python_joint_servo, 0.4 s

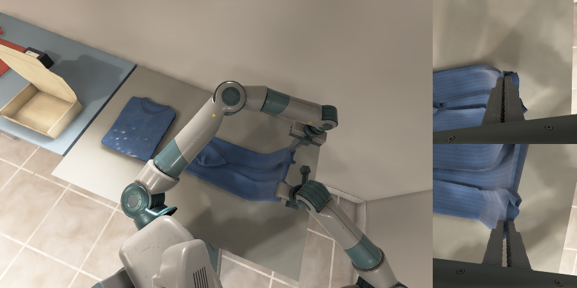R joints 97 26 -73 120 -84 99 64, 502 -51 200, 16 9 -98, 51 -86 0, 7. L joints 115 13 -111 69 -63 85 -99, 705 66 200, 1 -1 -100, 51 -86 1, 2. Torso joints 574. Base. Camera 145 55 983, 33 27 -90, 78 -62 10
right.servo_j([1.698, 0.459, -1.281, 2.101, -1.468, 1.730, 1.126])
right.gripper.move(0.007)
left.servo_j([1.999, 0.234, -1.942, 1.212, -1.092, 1.475, -1.731])
left.gripper.move(0.002)
torso.move(0.574)
base.move(0.000, 0.000, 0.000)

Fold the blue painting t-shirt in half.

right.servo_j([1.840, 0.351, -1.297, 2.048, -1.350, 1.704, 1.212])
left.servo_j([2.085, 0.344, -1.926, 1.317, -1.064, 1.538, -1.731])
left.gripper.move(0.000)
